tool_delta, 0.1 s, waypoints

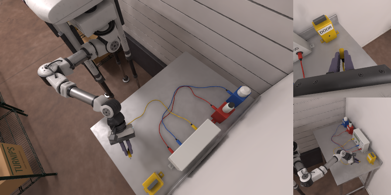R -152 705 57, 22 67 -71, -95 -2 -32, 13. Base. Camera 803, -9 90 42, 100 10 0

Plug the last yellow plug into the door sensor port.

R514487534515500487487 B500500500
